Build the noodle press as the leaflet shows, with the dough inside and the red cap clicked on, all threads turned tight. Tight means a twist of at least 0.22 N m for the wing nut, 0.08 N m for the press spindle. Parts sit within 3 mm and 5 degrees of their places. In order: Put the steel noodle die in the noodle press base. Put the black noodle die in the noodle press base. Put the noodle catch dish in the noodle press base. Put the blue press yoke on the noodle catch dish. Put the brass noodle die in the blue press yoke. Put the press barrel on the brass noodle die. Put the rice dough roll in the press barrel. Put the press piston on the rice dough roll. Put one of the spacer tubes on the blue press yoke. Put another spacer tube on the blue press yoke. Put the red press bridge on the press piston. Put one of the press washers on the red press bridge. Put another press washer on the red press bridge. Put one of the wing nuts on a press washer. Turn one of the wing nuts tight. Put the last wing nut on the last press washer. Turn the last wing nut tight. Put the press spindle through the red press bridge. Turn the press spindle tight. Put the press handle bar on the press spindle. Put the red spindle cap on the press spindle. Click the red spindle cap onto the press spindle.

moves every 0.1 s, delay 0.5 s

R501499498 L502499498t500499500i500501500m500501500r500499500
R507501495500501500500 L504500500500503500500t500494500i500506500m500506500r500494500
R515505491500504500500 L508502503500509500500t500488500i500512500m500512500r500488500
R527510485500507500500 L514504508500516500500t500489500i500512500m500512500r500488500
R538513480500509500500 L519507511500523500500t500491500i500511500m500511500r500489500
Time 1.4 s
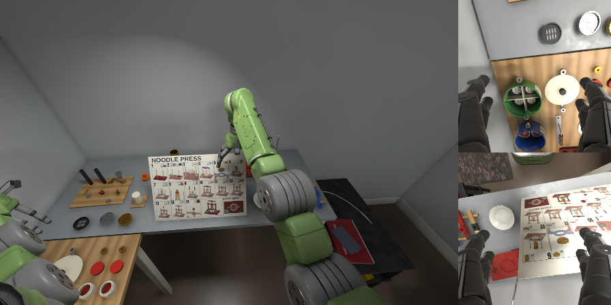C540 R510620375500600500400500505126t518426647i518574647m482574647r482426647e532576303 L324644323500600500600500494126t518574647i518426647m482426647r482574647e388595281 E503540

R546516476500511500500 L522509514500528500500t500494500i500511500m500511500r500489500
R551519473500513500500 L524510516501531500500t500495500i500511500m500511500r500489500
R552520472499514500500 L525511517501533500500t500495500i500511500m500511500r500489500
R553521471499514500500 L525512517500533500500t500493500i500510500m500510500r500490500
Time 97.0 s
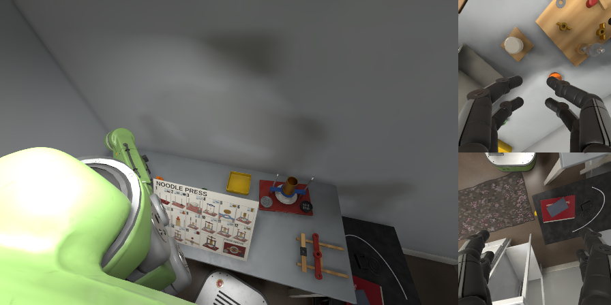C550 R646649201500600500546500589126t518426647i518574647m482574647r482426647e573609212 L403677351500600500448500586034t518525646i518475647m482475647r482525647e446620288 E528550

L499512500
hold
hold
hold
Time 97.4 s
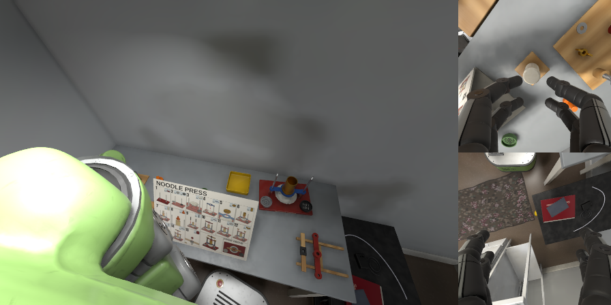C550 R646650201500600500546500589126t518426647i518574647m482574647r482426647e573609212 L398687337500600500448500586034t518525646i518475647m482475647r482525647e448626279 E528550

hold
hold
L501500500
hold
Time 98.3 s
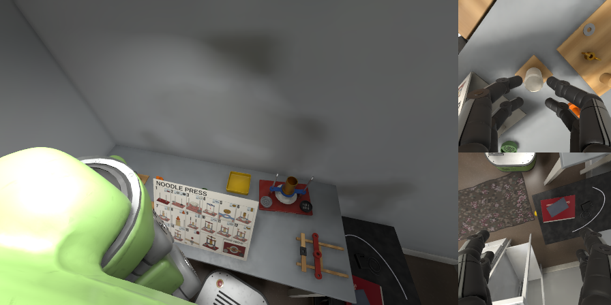C550 R646650201500600500546500589126t518426647i518574647m482574647r482426647e573609212 L398690337500600500448500586034t518525646i518475647m482475647r482525647e449627279 E528550

L500514499500500499500
L500519499
L500520499
L500517499
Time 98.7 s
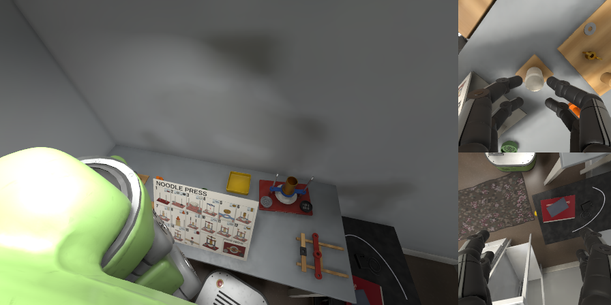C550 R646650201500600500546500589126t518426647i518574647m482574647r482426647e573609212 L398690337500600500448500586034t518525646i518475647m482475647r482525647e449627279 E528550

L500511499
L500505499
hold
L500500500
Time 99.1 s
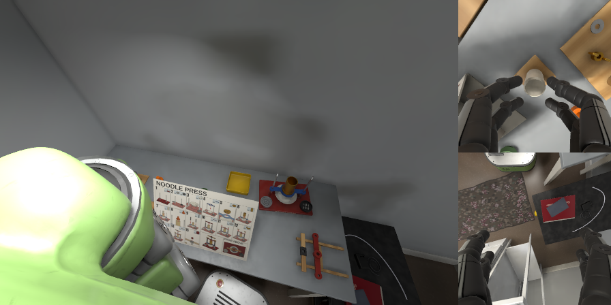C550 R646650201500600500546500589126t518426647i518574647m482574647r482426647e573609212 L398697337501600500448501586034t518525646i518475647m482475647r482525647e448629279 E528550

hold
Lt500497500i500503500m500503500r500497500
Lt500495500i500505500m500505500r500495500
Lm500505500r500495500
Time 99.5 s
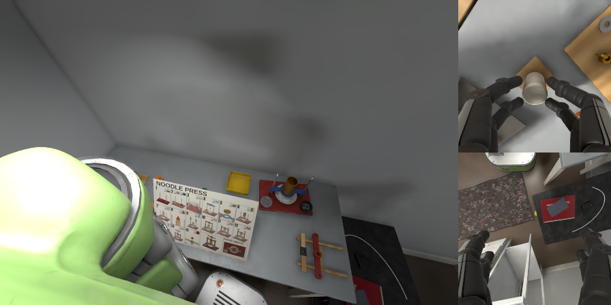C550 R646650201500600500546500589126t518426647i518574647m482574647r482426647e573609212 L398700337501600500448500586034t518525646i518475647m482475647r482525647e448630279 E528550

Lt500495500i500505500m500505500r500495500
Lt500495500i500505500m500505500r500495500
Lt500495500i500505500m500505500r500495500
Lt500501500i500501500m500501500r500495500
Lt500497499i500504499m500504499r500496499
Li500505498m500505498r500496498
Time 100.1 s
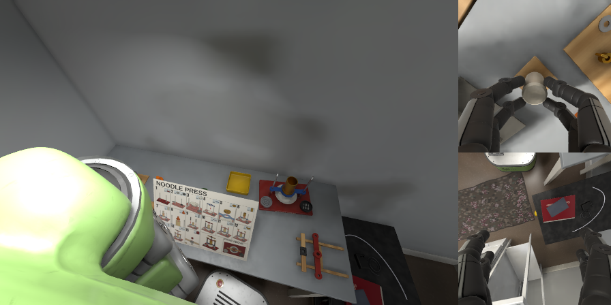C550 R646650201500600500546500589126t518426647i518574647m482574647r482426647e573609212 L398700337500600500448500586024t518519646i518479647m482480647r482520647e448630279 E528550

Lr500497498
Lt500497499
hold
Lm500503499
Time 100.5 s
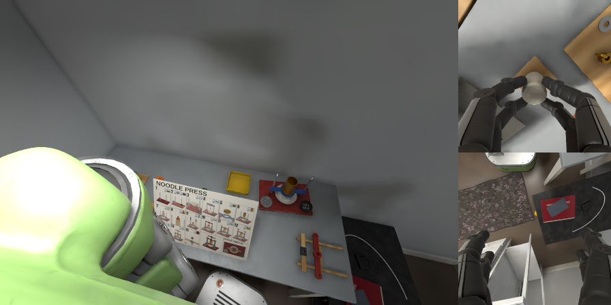C550 R646650201500600500546500589126t518426647i518574647m482574647r482426647e573609212 L398700337500600500448500586021t518518647i518481647m482482647r482517647e448630279 E528550

hold
L499496499
L499492499
L500487499
L500484499
L500482500
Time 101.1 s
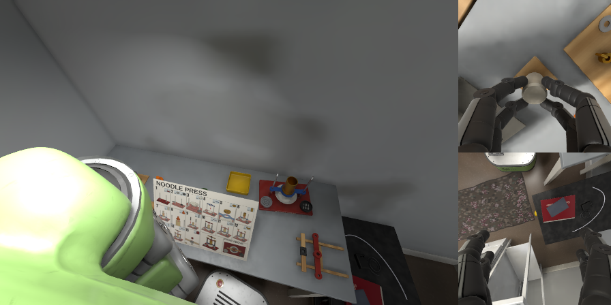C550 R646649201500600500546500589126t518426647i518574647m482574647r482426647e573609212 L398700337500600500448500586019t519517647i518482646m482483646r482516646e448630279 E528550

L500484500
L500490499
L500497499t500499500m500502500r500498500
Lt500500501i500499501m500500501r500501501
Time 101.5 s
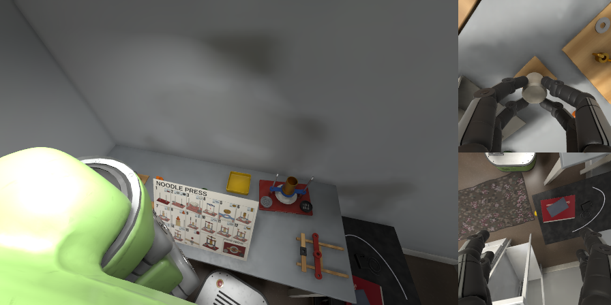C550 R646649201500600500546500589126t518426647i518574647m482574647r482426647e573609212 L398696336500600500448500586017t519516646i518483646m482484646r482516646e449628279 E528550

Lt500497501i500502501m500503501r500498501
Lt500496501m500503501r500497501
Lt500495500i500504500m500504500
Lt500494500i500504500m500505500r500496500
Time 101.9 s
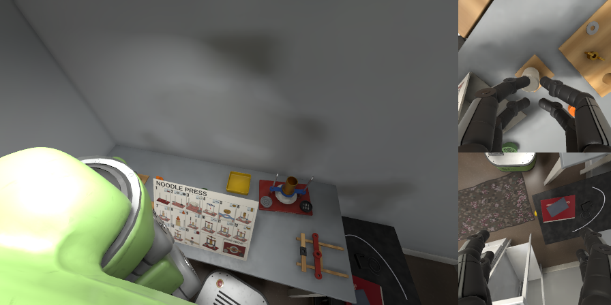C550 R646650201500600500546500589126t518426647i518574647m482574647r482426647e573609212 L398691337500600500448500586013t519515646i518486645m482486646r482514645e449627279 E528550

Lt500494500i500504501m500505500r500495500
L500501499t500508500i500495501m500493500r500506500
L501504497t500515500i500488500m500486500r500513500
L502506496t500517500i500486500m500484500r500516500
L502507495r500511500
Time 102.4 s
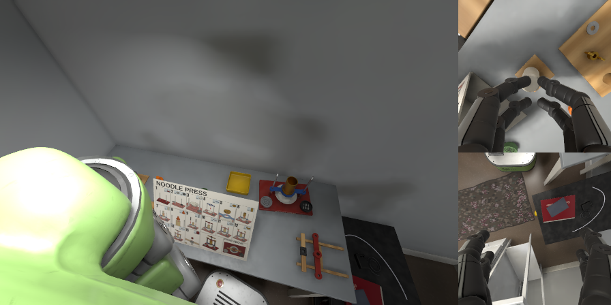C550 R646650201500600500546500589126t518426647i518574647m482574647r482426647e573609212 L398691337500600500448500586006t519510647i518488646m482489647r482511647e449627279 E528550

L501510496
L500515497500500501500
L500516498
L500514499
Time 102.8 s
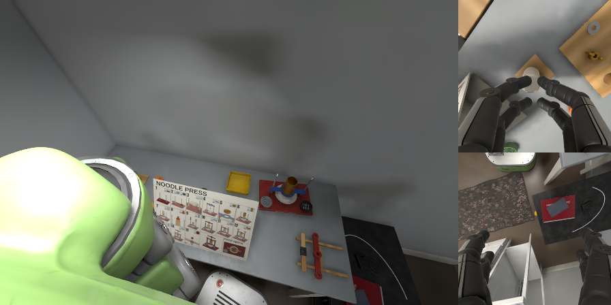C550 R646650201500600500546500589126t518426647i518574647m482574647r482426647e573609212 L399693336501600500448501586019t519518647i518483647m482483647r482517647e449628278 E528550

L500509499
hold
hold
hold
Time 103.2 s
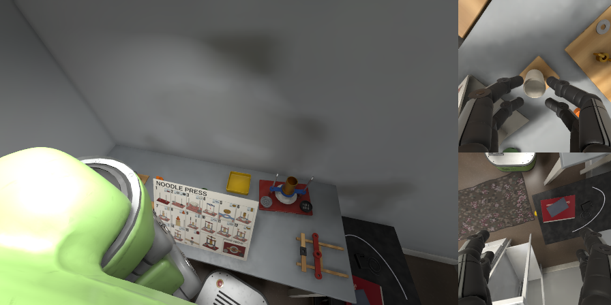C550 R646650201500600500546500589126t518426647i518574647m482574647r482426647e573609212 L399698335500600500449500586033t519525647i518476647m482476647r482525647e450630278 E528550

Lt500494500i500506500m500505500r500495500
hold
Lt500494500i500506500m500505500r500495500
Lt500494500i500506500m500505500r500495500
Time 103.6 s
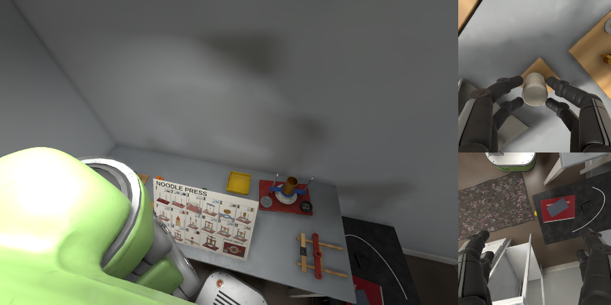C550 R646650201500600500546500589126t518426647i518574647m482574647r482426647e573609212 L399701335500600500448500586033t519525647i518475647m482475647r482525647e450630277 E528550

Lt500494500i500506500m500505500r500495500
Lt500499499i500502499m500502500r500495500
Lt500497499i500504499m500503499r500498500
Lt500493497i500509496m500508497r500493497
Lt500494499i500507498m500507498r500495498
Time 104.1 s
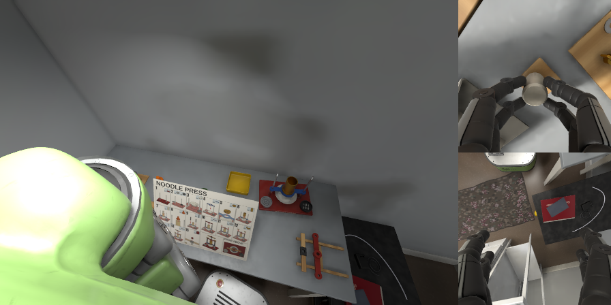C550 R646650201500600500546500589126t518426647i518574647m482574647r482426647e573609212 L399701335500600500448500586022t519519647i518481647m482480647r482520647e450630277 E528550

Lm500506498
hold
Lt500497498
hold
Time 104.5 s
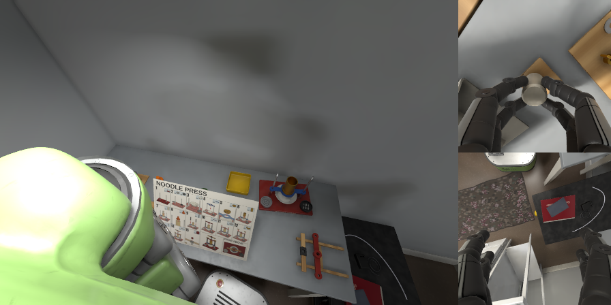C550 R646650201500600500546500589126t518426647i518574647m482574647r482426647e573609212 L399701335500600500448500586017t519516647i518483647m482482647r482518647e450630277 E528550

hold
L500498500
L500496500
L500495499
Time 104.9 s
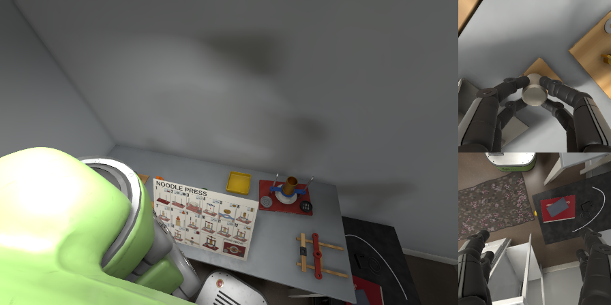C550 R646649201500600500546500589126t518426647i518574647m482574647r482426647e573609212 L399701335500600500448500586013t519514647i518485647m482483647r482517647e450630277 E528550

L500494499
L499493500
L499494500
Lt499497499i500505498m500505498r500495498
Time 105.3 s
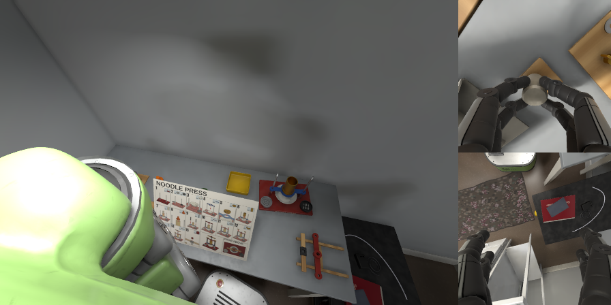C550 R646649201500600500546500589126t518426647i518574647m482574647r482426647e573609212 L399700335500600500448500586012t519514646i518486646m482483646r482517647e450630277 E528550

Lm500506498r500494498
Lt500496499i500506498m500507498r500493498
Lt500496499
L501496503
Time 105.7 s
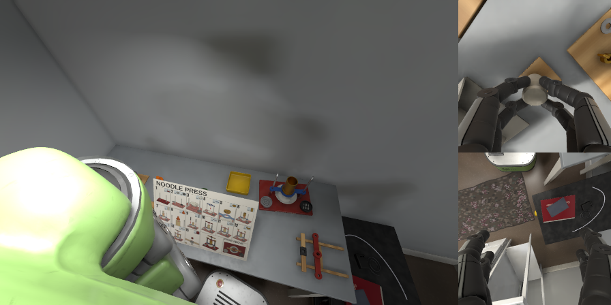C550 R646650201500600500546500589126t518426647i518574647m482574647r482426647e573609212 L399698335500600500449500586011t519513646i518486646m482484646r482517646e450629277 E528550

L502489511i500505498
L503480521
L506472530
L510466537
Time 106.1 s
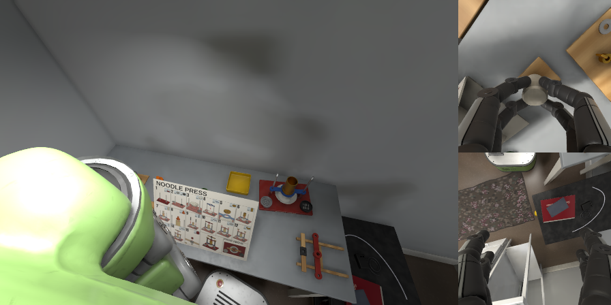C550 R646650201500600500546500589126t518426647i518574647m482574647r482426647e573609212 L399698335500600500448500586009t519513646i518487646m482484646r482516646e450629277 E528550

L515461540
L521460539
L528461536
L535462532
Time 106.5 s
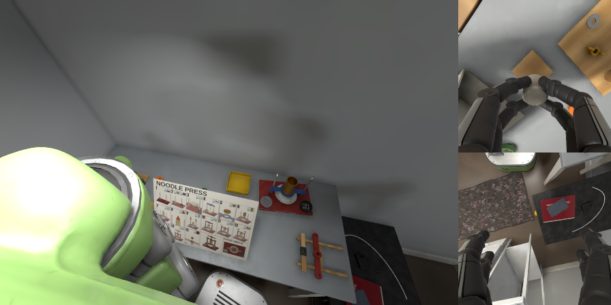C550 R646650201500600500546500589126t518426647i518574647m482574647r482426647e573609212 L401691343499600500448500586009t519512646i518488646m482485646r482516646e448626282 E528550

L540464528
L546467522500501499500
L551471516
L555475510
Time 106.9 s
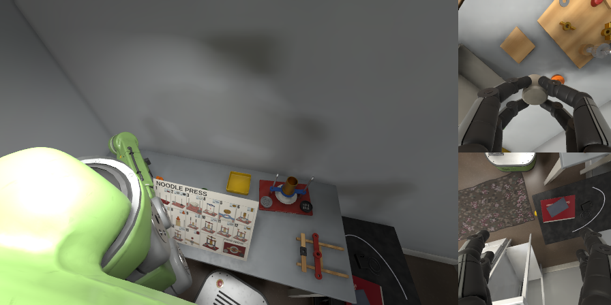C550 R646649201500600500546500589126t518426647i518574647m482574647r482426647e573609212 L409675359499600500448500586009t519512646i518488646m482485646r482515646e447618292 E528550

L557478505
L558482500
L559485496
L560488493
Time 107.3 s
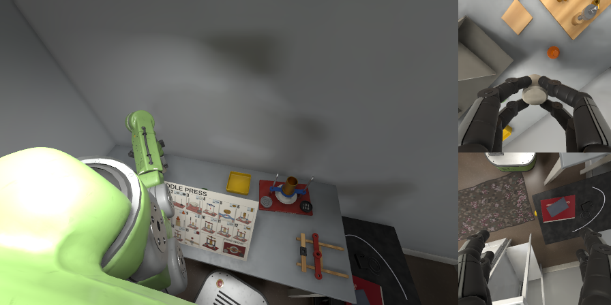C550 R646649201500600500546500589126t518426647i518574647m482574647r482426647e573609212 L428661369499600500449500586009t519512646i518488646m482485646r482515646e452611297 E528550

L560490492e518498493
L560491491e517501495
Re500499500 L559492490e517502497
L559491490e518497498
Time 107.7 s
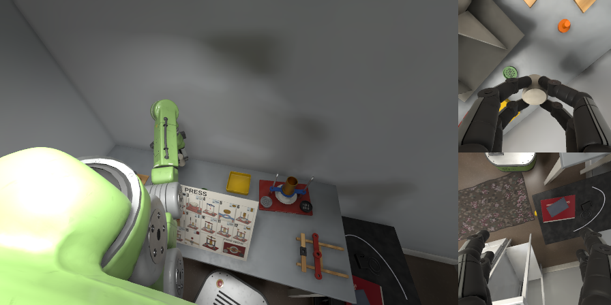C550 R646650200500600500546500589126t518426647i518574647m482574647r482426647e573609212 L452653370499600500449500586009t519512646i518488646m482485646r482515646e460606295 E528550

L559492490500501499500e518496500
L559492490e519496502
L559493489e521495504
L559492490e522493506
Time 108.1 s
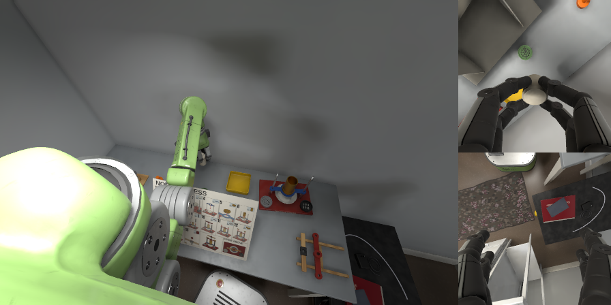C550 R646649201500600500546500589126t518426647i518574647m482574647r482426647e573608212 L478648367499600500449499586009t519512646i518488646m482485646r482515646e468605293 E528550

L559492490
L559493490
L559493489
L559493489
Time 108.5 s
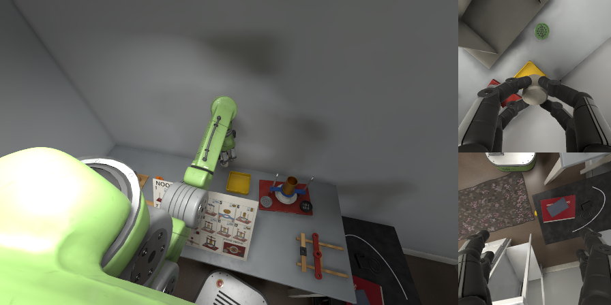C550 R646649200500600500546500589126t518426647i518574647m482574647r482426647e573608212 L503646363499600500450499587009t519512646i518488646m482485646r482515646e476604294 E528550

L559494489
L558495489
L559495489
L557500490500501498500
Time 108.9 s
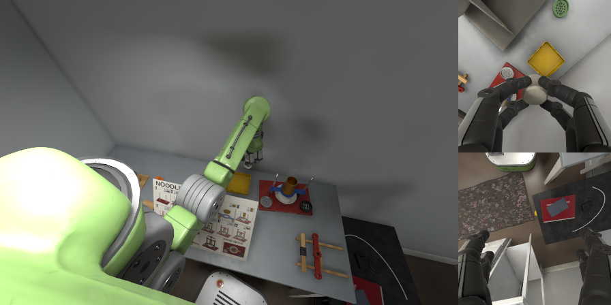C550 R646650200500600500546500589126t518426647i518574647m482574647r482426647e572609212 L528643359499600500450499587009t519512646i518488646m482485646r482515646e487600297 E528550

L555510490
L543522492
L526532495
L511535498
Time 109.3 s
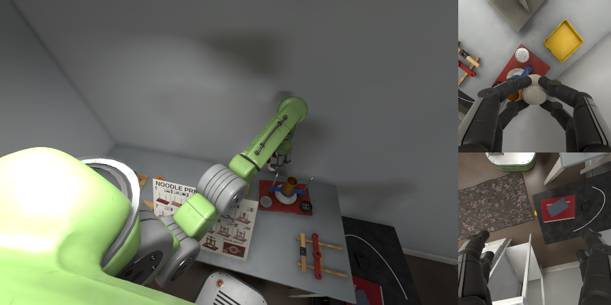C550 R646650200500600500546500589126t518426647i518574647m482574647r482426647e572609212 L553641354499600500450499587009t519512646i518488646m482485646r482515646e501594300 E528550

L501529500
L497518501
hold
L498501500t500499499i500502499m500503499r500498499
